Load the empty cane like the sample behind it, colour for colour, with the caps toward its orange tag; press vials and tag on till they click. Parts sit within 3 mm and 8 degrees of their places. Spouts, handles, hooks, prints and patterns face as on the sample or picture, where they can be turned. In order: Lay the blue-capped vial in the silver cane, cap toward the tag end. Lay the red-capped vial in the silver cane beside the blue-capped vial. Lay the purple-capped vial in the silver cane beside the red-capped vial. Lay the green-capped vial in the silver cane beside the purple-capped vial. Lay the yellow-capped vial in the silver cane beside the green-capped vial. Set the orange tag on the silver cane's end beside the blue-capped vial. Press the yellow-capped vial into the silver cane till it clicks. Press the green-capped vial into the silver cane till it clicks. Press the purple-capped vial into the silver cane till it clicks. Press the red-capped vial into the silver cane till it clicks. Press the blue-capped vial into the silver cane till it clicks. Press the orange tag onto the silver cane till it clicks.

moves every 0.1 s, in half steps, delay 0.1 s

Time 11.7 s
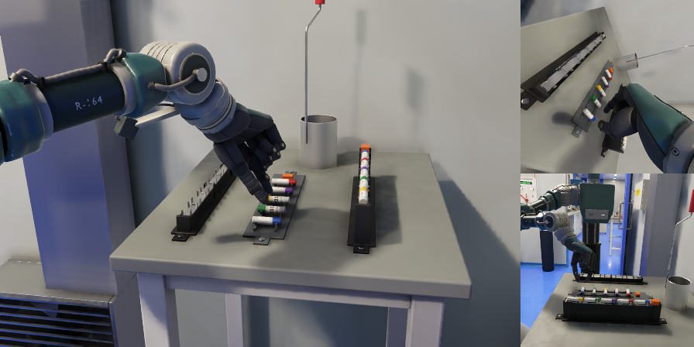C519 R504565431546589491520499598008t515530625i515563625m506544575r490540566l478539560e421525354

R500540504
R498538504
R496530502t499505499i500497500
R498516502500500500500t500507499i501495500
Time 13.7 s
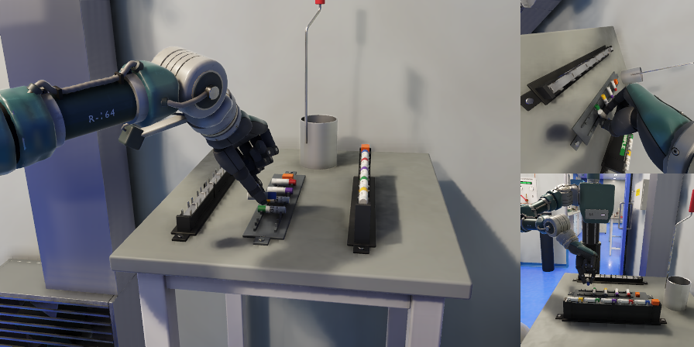C519 R501565437546589503496499600000t515536624i516558626m506544568r490541560l479540554e424525357

R481492548500460500500
R481496550500460500500
R481500548500460500500
R481500548500460500500
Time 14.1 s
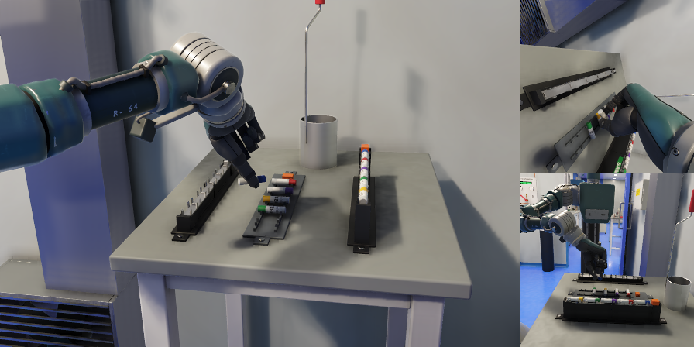C519 R497564448543589517467499594000t515536624i516558626m506544568r490541560l479540554e429526363

R481500548500460500500
R481500548500460500500
R481500548500462500500
R481498548500462500500e531494547
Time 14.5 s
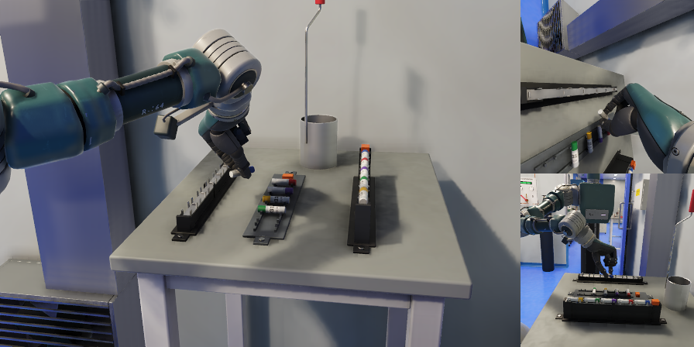C519 R493564458537588529441499581000t515536624i516558626m506544568r490541560l479540554e435527372

R483500548500460500500
R483500548500460500500
R481504550500460500500
R483502548500460500500
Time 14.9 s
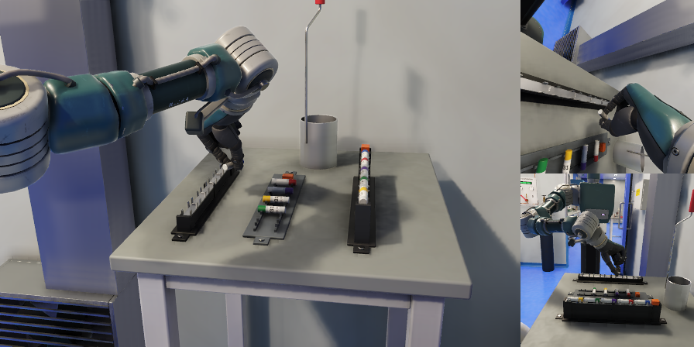C519 R490564468527588539420498560000t515536624i516558626m506544568r490541560l479540554e441526383

R485504546498460500500
R485504542498462500500
R487504536500466500500
R489504526500470500500
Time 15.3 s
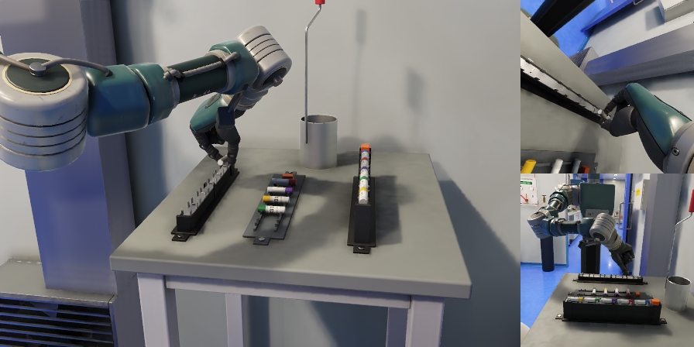C519 R486565477516588545406499535000t515536624i516557626m506544568r490541560l479540554e445525396

R494504518500478500500
R496502512500486500500
hold
hold
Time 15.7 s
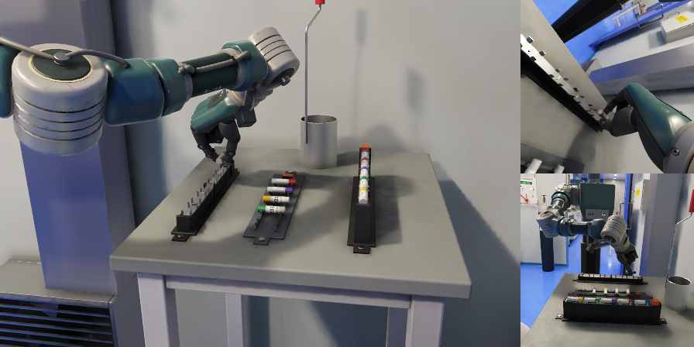C519 R485566481509588547402498521000t515536624i516557626m506544568r490541560l479540554e447524402

hold
R498504500
R498510500498502498500
R496516500
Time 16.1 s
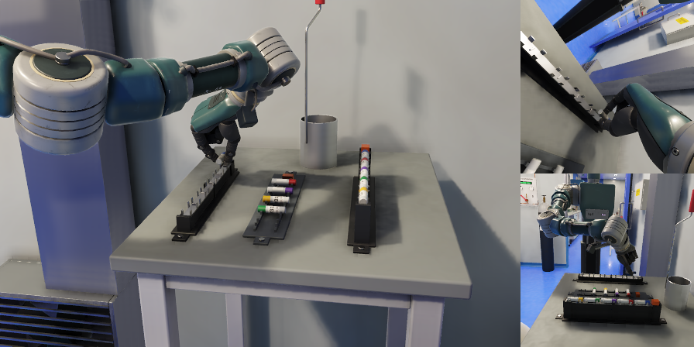C519 R485567480509588546402499522000t515536624i516557626m506544568r490541560l479540554e447525401

R496516500
R498516502498500500500
R498512502t501505499i501496499e504496506
R498508504t500502500i500499500
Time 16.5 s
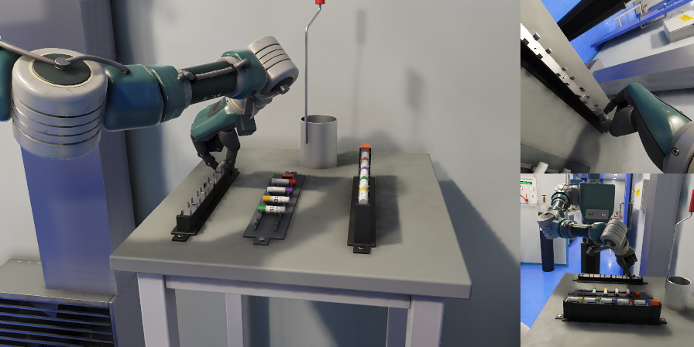C519 R485570480510588546402499522000t515536624i516558626m506544568r490541560l479540554e446525402

Rt500499500i500501500
Ri500501500
Rt500498500i500502500
Rt500497500i499502500
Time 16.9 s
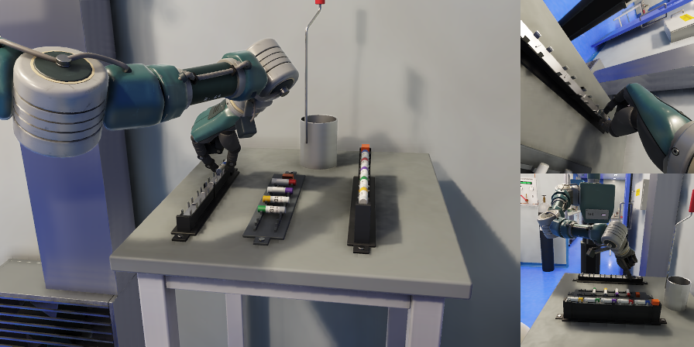C519 R485571480510589546402500522002t515534625i516559626m506544568r490541560l479540554e446525401

Rt500495500i499505500m500500501r500500501l500500501
Rt500497500i499504500m500500502r500500502l500499502
Rm500500502r500501503l500498503
R498494502m500500502r500501503
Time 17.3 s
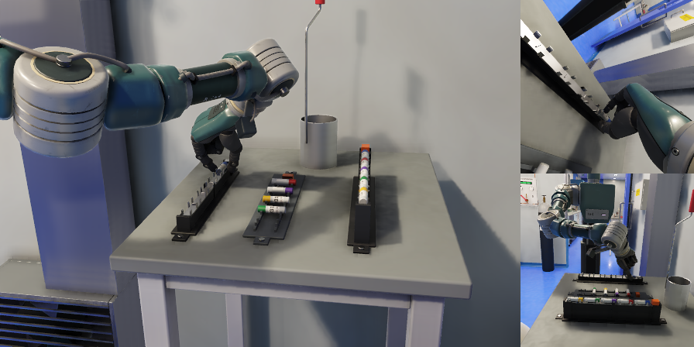C519 R485571480510589545402500522008t514530625i515563626m506544570r490541562l479539556e446525402

R498488502m500500502r500500502l500500502
R498482500m500500502r500500502
R498478500500504500500m500500502l501500502
R502478500500512500500m500500502r500499502
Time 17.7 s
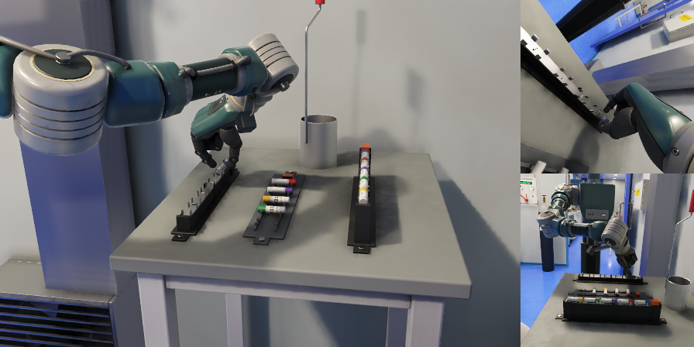C519 R485568480510589545403499523008t515530625i515564626m506544572r490541565l479539558e447524401

R506482500500522500500m500500502l500500501
R510490498500530500500
R512496496500536500500
R516500494500538498500
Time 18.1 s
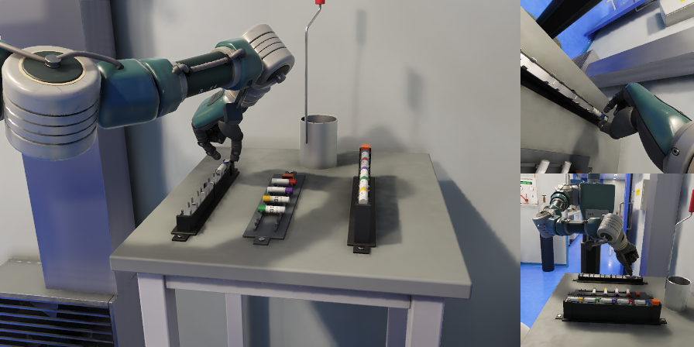C519 R488565479519589542409499542008t515530625i515564626m506544574r490540566l478539559e445525395

R520500494500540498500
R522500495500540500500e491502470
R522498495502540500500e491500470
R522498495500540498500
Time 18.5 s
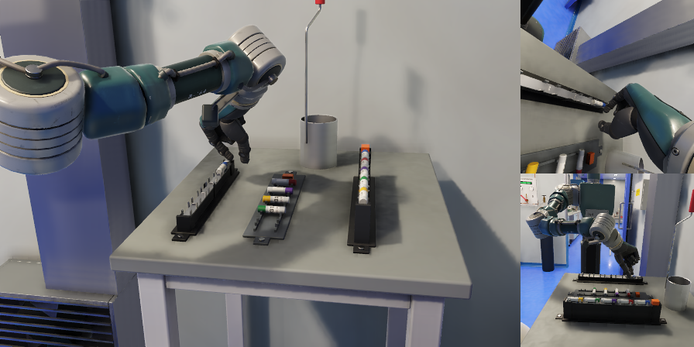C519 R493565477530589535425499566008t515530625i515564626m506544574r490540566l478539559e443526389

R522500495500540498500
R522500495500540498500
R522500495500540500500
R522498495500540500500
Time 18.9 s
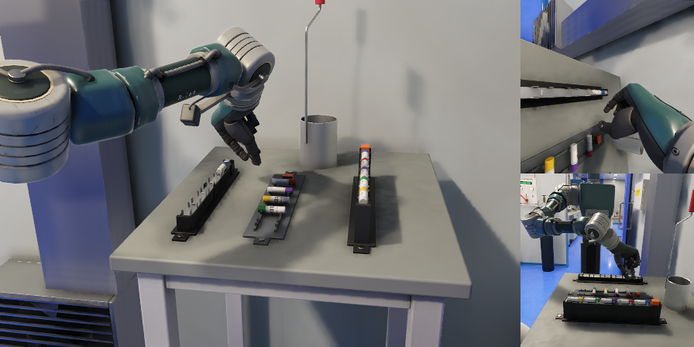C519 R499565475539589524448500585008t515530625i515564626m506544574r490540566l478539559e441526384

R522500495500540498500
R522500495500540498500
R522502497502540500500
R524504497502540500500e500494494
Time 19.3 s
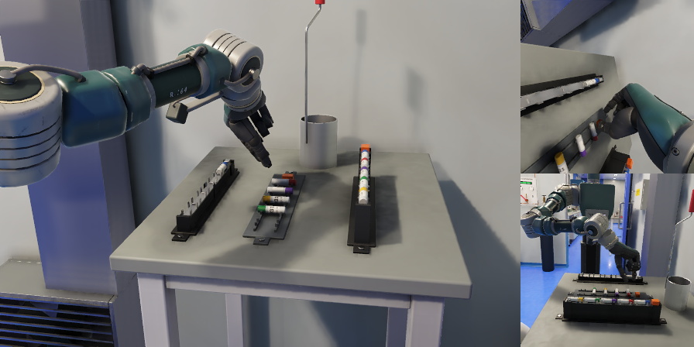C519 R504565473544589512475499597008t515530625i515564626m506544574r490540566l478539559e440526382

R524508497500540498500
R522506497498540498500
R518506498500538498500
R514506498500536500500
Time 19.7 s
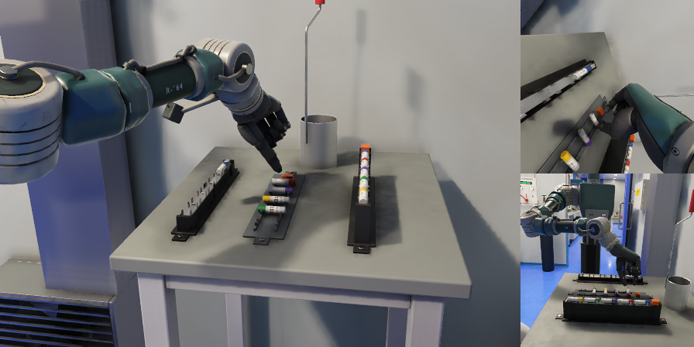C519 R509567472547589499503499600008t515530625i515564626m506544574r490540566l478539559e441526382

R512506498500530500500
R508504500500520500500
R502504502500512500500
hold
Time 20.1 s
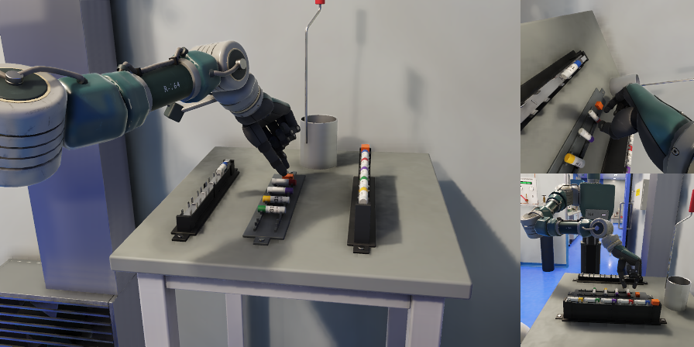C519 R512568471545589492520499598008t515530625i515564626m506544574r490540566l478539559e441527383

hold
hold
R498508500
R496516500
R496524498
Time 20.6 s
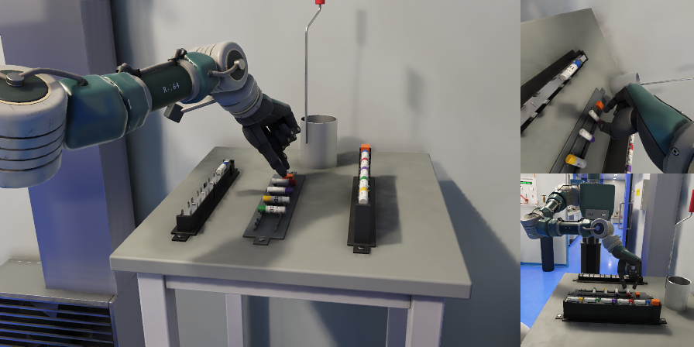C519 R511570471545589491520499598008t515530625i515564626m506544574r490540566l478539559e440528383

R498524500t501504500i501495500
R498518502t501506500i501493500
R498510504t500506500i501492500
Rt500506499i501492499
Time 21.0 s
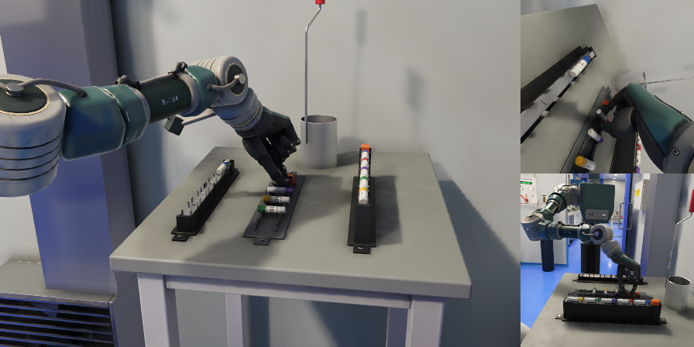C519 R511574471545589491520499598002t515534625i516559626m506544574r490540566l478539559e439530384

Rt500502499i500496499
Rt501507497i501493497m500500499r500500499l501500499
Ri501493497m500500497r500500497l501500497
Rt501508498i501493498
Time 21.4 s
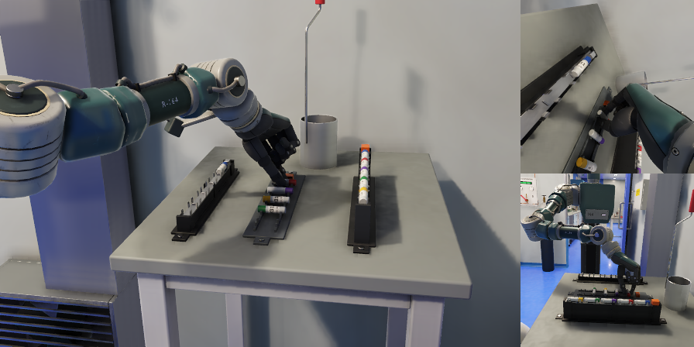C519 R511574471545589491520499598000t515535624i516557626m506544573r490540565l479539559e439530384

Rm500500497r500500497l500500497
R498496502m500500497r500500497
R498494502
R498486502500498498500m500500497r500501498l500501498
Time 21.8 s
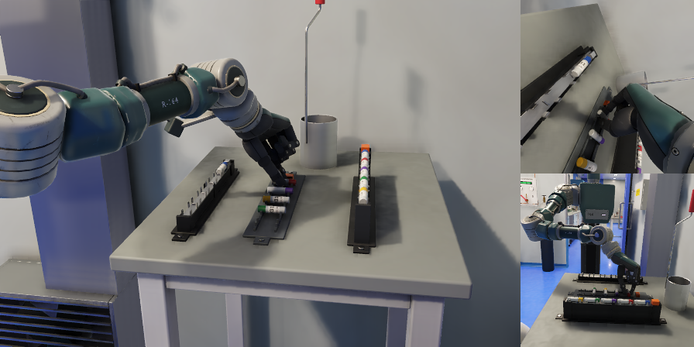C519 R511574471545589491520499598000t515535624i516557626m507544569r490540561l479539556e440530384

R496480500500496498500
R494474500500492500500
R490472500500484500500m500500499r499501499l500501499
R486470500500474500500
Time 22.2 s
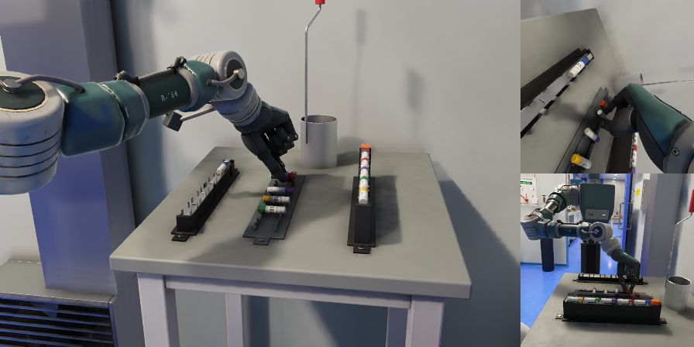C519 R511570471546589494516499599000t515535624i516557626m507544567r490541560l479540554e440527382

R480472500500468500500
R476478499500462500500
R474484497500460500500
R472490495500460502500
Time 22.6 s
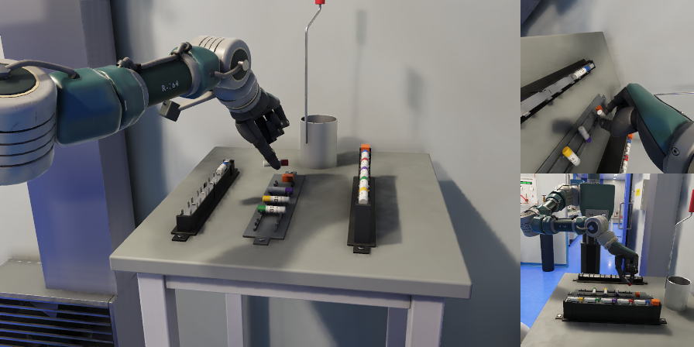C519 R507564471547588505491499600000t515535624i516557626m507544567r490542559l478541553e440524379

R470496497500460502500
R470500499498460500500
R472500499498460500500
R472500499500460500500
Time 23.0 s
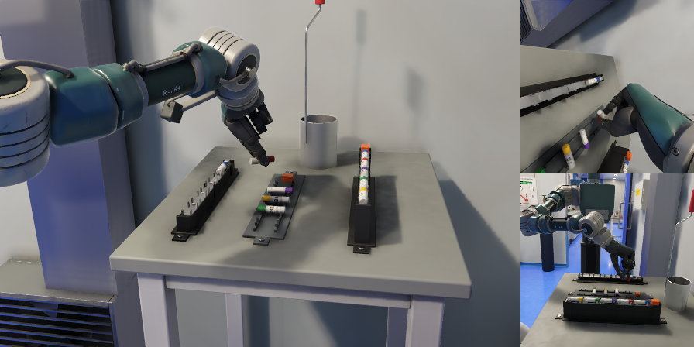C519 R501564470543588518463499593000t515535624i516557626m507544567r490542559l478541553e439525378

R470500499500460500500
R470500497500460500500
R472500497500460500500e508494510
R472502497498462500500
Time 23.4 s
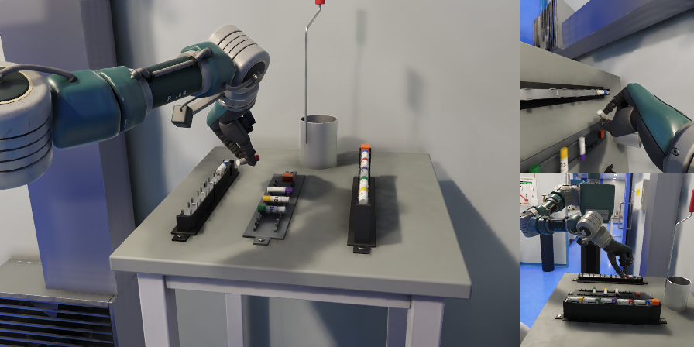C519 R495564470536588531437499578000t515535624i516557626m507544567r490542559l478541553e440525379

R472500499498462500500
R472500499498460500500
R474502499500460500500
R474504499500460502500
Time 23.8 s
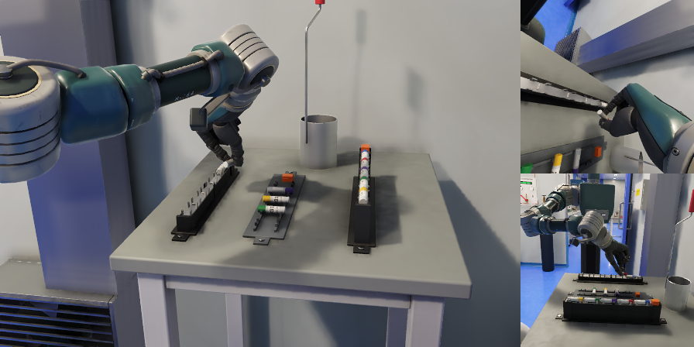C519 R489564469527588539418500557000t515535624i516557626m507544567r490542559l478541553e441525383

R476506499498460502500
R480504500498462500500
R484504500500468500500
R486504500500474500500
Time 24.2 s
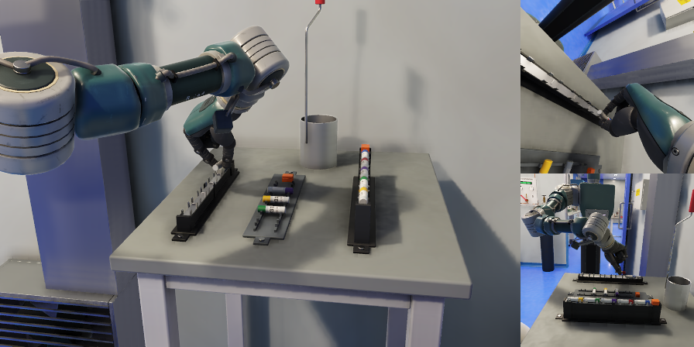C519 R484565469515588545405500532000t515535624i516557626m507544567r490542559l478541553e443524388

R490502502498482500500
R494500502498490500500
hold
hold
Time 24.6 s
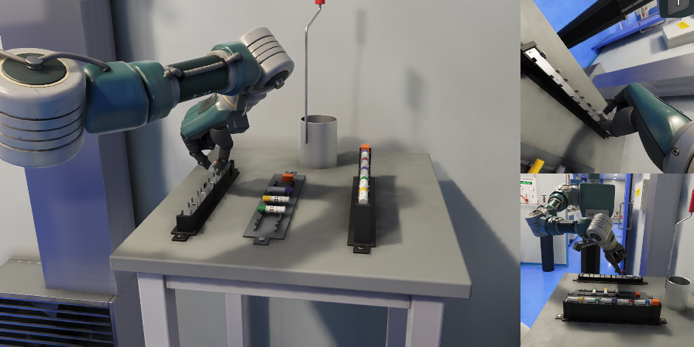C519 R482566469509588546402500521000t515535624i516557626m507544567r490542559l478541553e444524390

R498500502
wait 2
R498506502
R498512502
R498516502
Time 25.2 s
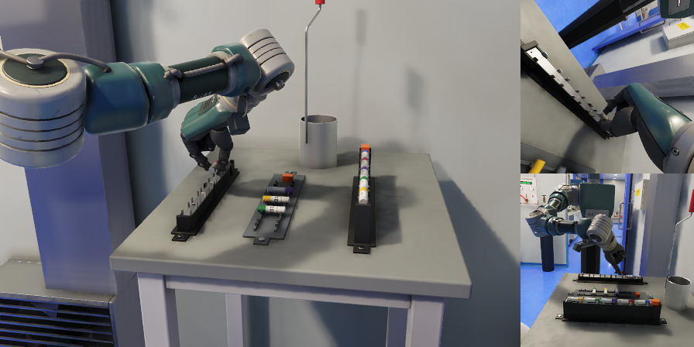C519 R482567469510588546402500521000t515535624i516557626m507544567r490542559l478541553e444525390

R498514502
R498514504
R498512504t502505499i501494498e500500502
R498508502t500502500i500498500e500498500
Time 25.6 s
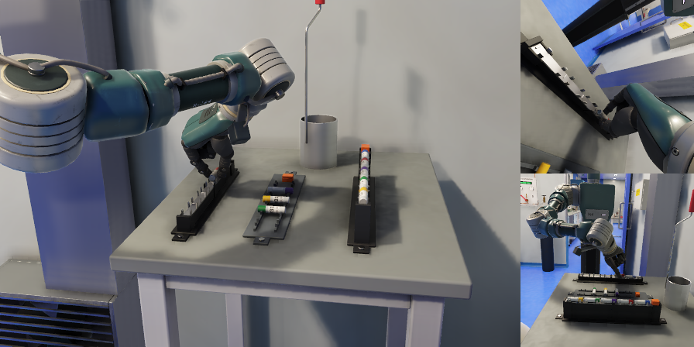C519 R482570469509588546402500521000t515535625i516557626m507544567r490542559l478541553e444526391

Rt500499500i500501500e500498500
Ri500501500
Rt500498499i500502499
Rt500498500i500503500
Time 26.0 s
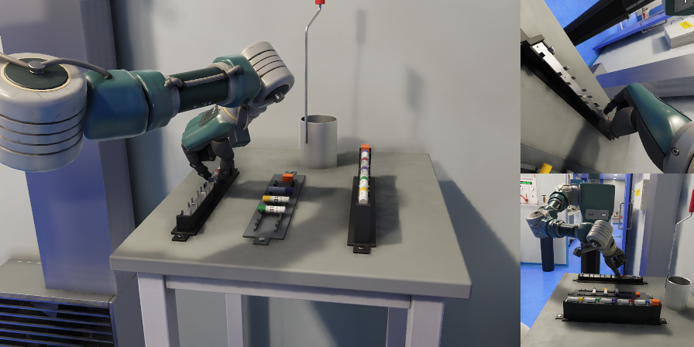C519 R483570469510588546402500521003t515534625i516559626m507544567r490542559l478541553e444525390

R498500502t500495500i499507500m500500501r500500501l500500501
Rt500497500i499505500m500499503r500500502l501498503
R498498502m500500505
R498494502m500500505r500500502l501499503
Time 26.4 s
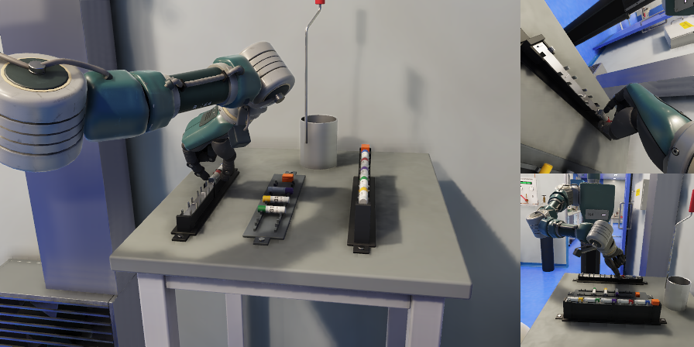C519 R483571469510588546402500521009t515530624i515564626m507543569r490542561l479539556e444525390

R498488502i500499500m500500504r500500502l500500502
R498482502500502500500r500500502l500500502
R500480502500506500500m499500502r500500502l500500502
R502480502500512500500r500500502
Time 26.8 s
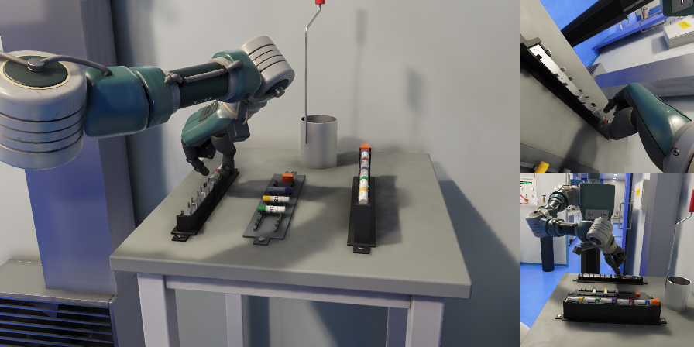C519 R483567469510588546403500522008t515530624i515563626m507543573r490542564l479539558e444524390

R506482500500518500500
R508488498500526500500r500499501l500500501
R512496496502532500500
R514500496502536500500r500499501
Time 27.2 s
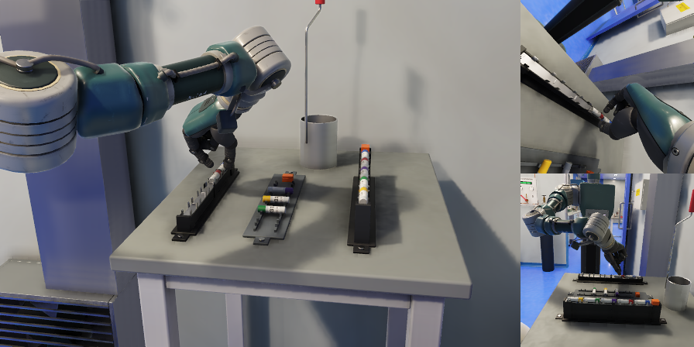C519 R485565468518588544408499539008t515530624i515563626m506543574r490541565l478539559e442525385

R518500496500538498500e489500472
R520498496500538498500
R518498496500536500500
R518500496500536500500
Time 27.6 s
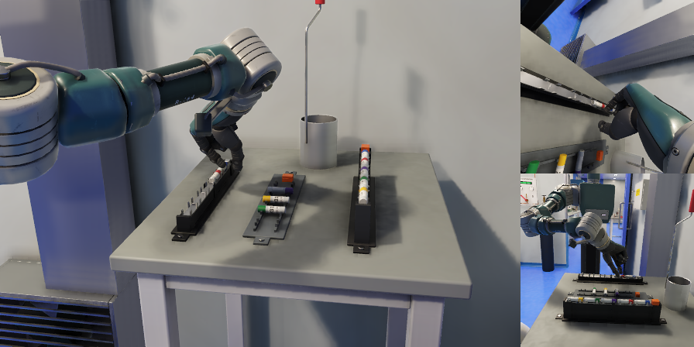C519 R490565467529588537422499563008t515530624i515563626m506543574r490540566l478539560e440525379

R520500496500538500500
R520498496500538500500
R520498496500536500500
R520500494500536498500
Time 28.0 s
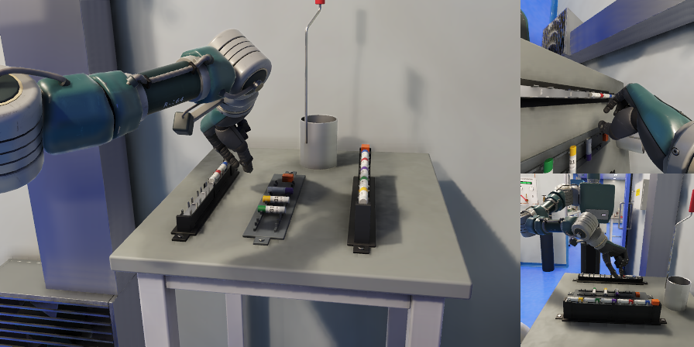C519 R495565465537588528442499582008t515530624i515563626m506543574r490540566l478539560e437526376

R520500496500536498500e494494484
R520498496500536500500e496492488
R522498497500536500500e496494490
R520502498500538498500e496496492
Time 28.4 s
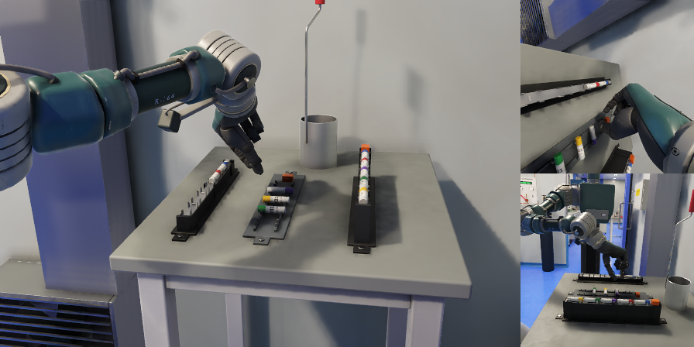C519 R500565464543589517466499594008t515530624i515563626m506543574r490540566l478539560e436525373

R520502498500538498500e498496494
R522504497500536500500e500498498
R522508497500536500500e500500500
R520508496500538500500
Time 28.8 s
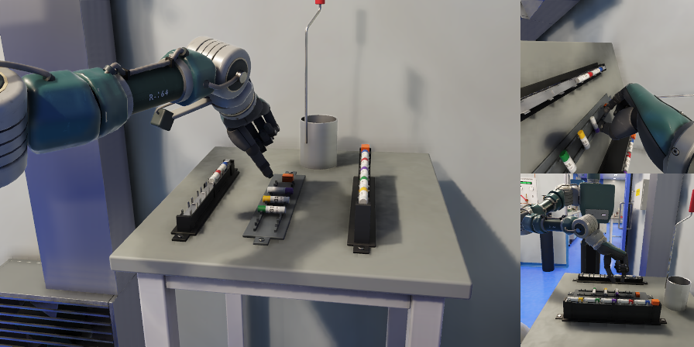C519 R505566462546589505492499600008t515530624i515563626m506543574r490540566l478539560e436524372

R516506498500536500500
R512506500500532500500
R510506502500526498500
R506506502500518498500
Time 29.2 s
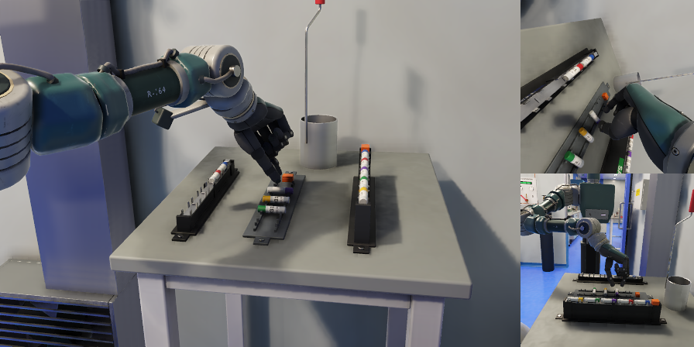C519 R509568461546589494516499599008t515530624i515563626m506543574r490540566l478539560e437525374

R502502500500510500500
R500500500
R498500502500502500500
R498500502
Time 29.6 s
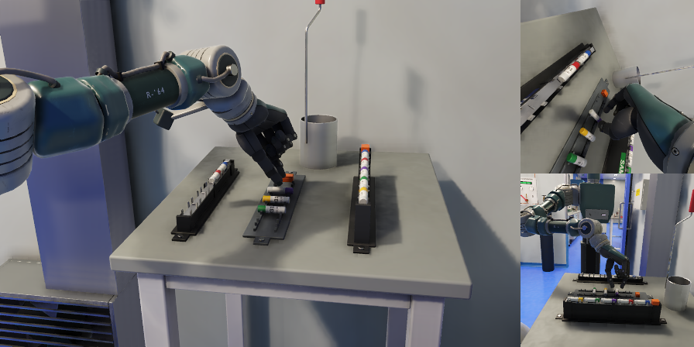C519 R509568461545589492520498598008t515530624i515563626m506543574r490540566l478539560e437526374

hold
R498502502
R498510502
R498518502
R498524502
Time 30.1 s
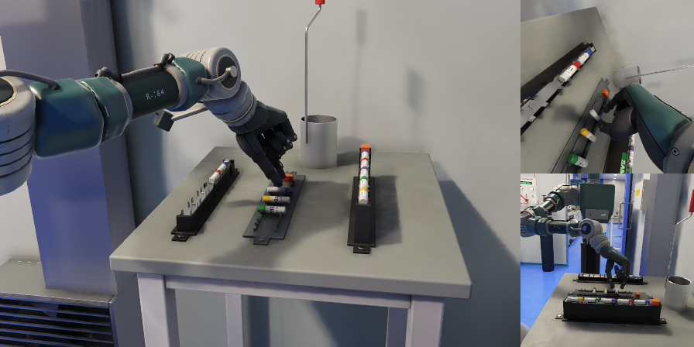C519 R509570461545589492521498598008t515530624i515563626m506543574r490540566l478539560e436527374

R498524502t500504500i501493499
R498516502t500505500
R498508502t500505500i501494500
Rt500505500i500496500
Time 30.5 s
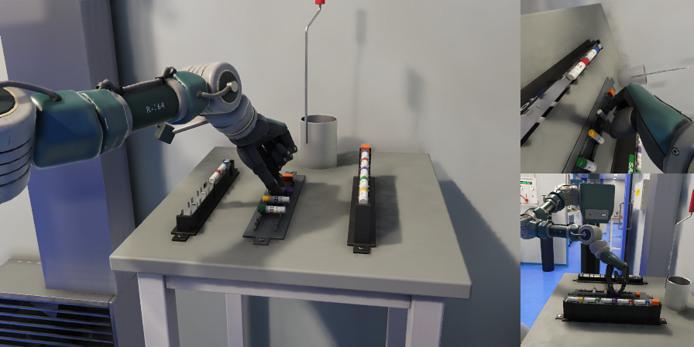C519 R509574461545589492521498598002t515533624i516558625m506543574r490540566l478539560e436529375

Rt500502499i500498499
Rt501505498i501495497m500500497r500500498l501501498
Rr500500497
Rt501507499i501493499m501500497l501500497
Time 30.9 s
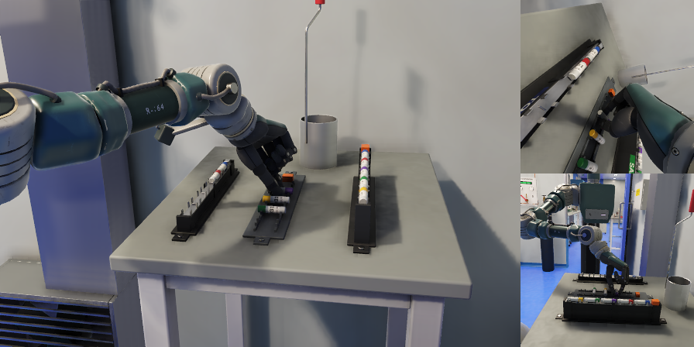C519 R509574461545589492521498598001t515535624i516557625m506544573r490540565l479540559e436529375

Rt501506499m501500497r500500497l500500498
R498496502i501494499m500500497r500500497l500500498
R498492502m500500497l500500498
R498484502498498500500
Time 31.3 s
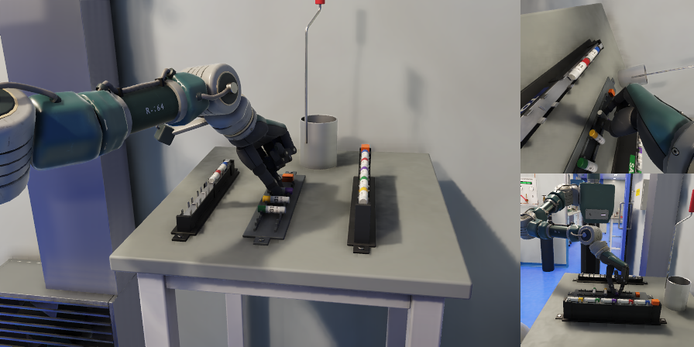C519 R509574461545589492521498598000t515535625i516556626m506544569r490540561l479540556e436528375

R496476502498496500500m500500498r500501498l500501498
R492472502500490500500
R488472500500482500500
R484472498500472500500
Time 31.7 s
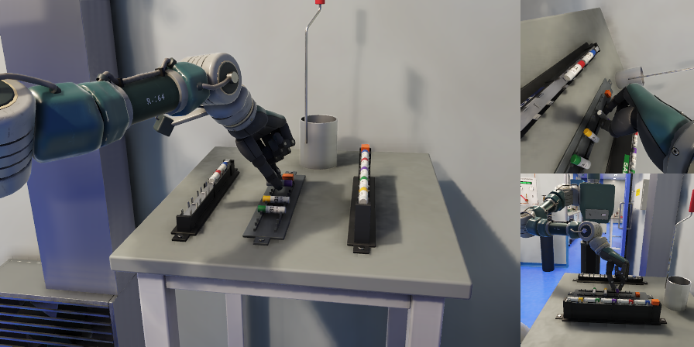C519 R508569461546589494515499599000t515535625i517556626m506544567r490541559l478541554e436525373

R480474498500464500500
R476480497500462500500
R472486497500460500500
R470492497500460500500
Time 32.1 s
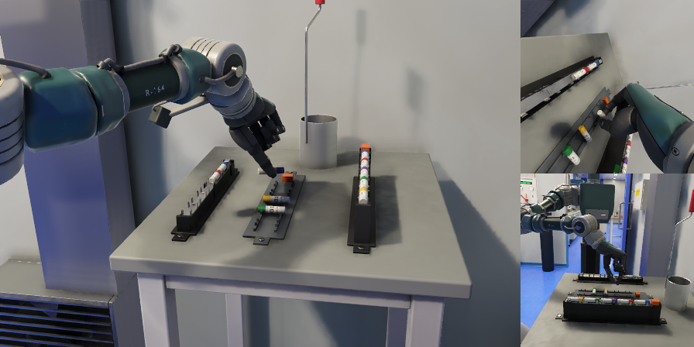C519 R504564460546588506490499599000t515535625i517556626m506544567r490541559l478541554e436523370

R470498497500460500500
R470500497500460500500
R470500497500460502500
R472500495500460502500
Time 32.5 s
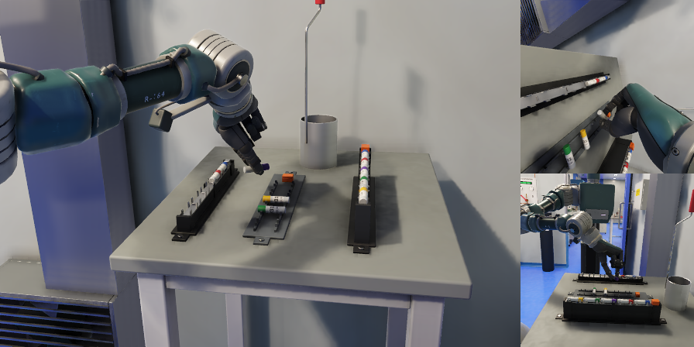C519 R498564460543588519461499592000t515535625i517556626m506544567r490541559l478541554e435524370

R472500497500460500500e506498506
R472500497500460500500
R472498497500460500500
R472500497498460500500
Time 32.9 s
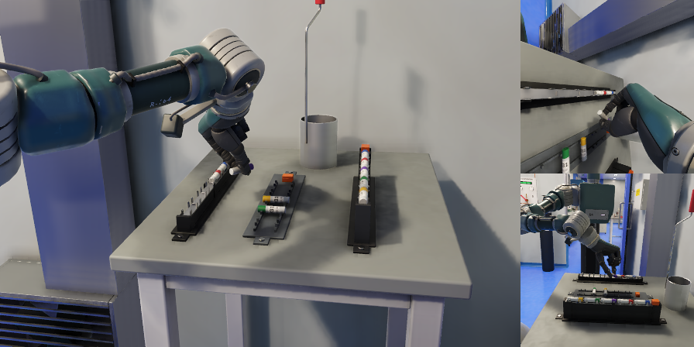C519 R492564459536588531436498577000t515535625i517556626m506544567r490541559l478541554e436524371

R472502499498460500500
R472502499500460500500
R472502497500460500500
R474504497500460500500
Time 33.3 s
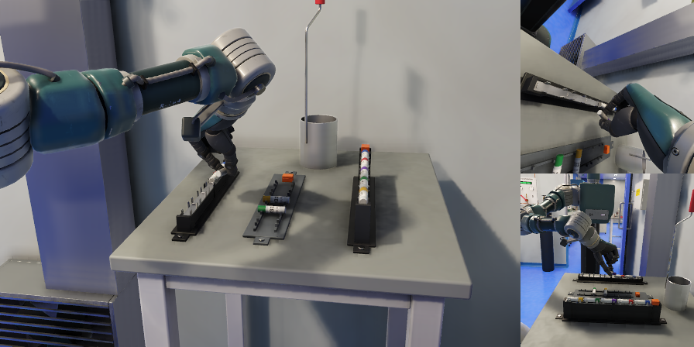C519 R486564459526588540417499555000t515535625i517556626m506544567r490541559l478541554e437524374

R476504497498462500500t502506499i500494498r500501500
R480506500498464500500e515492524
R484504500500468502500e515490524
R488504500500476502500
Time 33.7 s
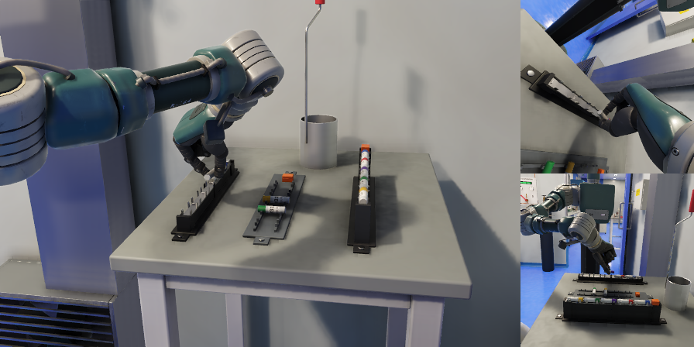C519 R482565458514588546405499530000t515535625i516556626m506544567r490542559l478541553e440523379

R492502502498486500500
R496500502498492500500
hold
R498500502500500500500
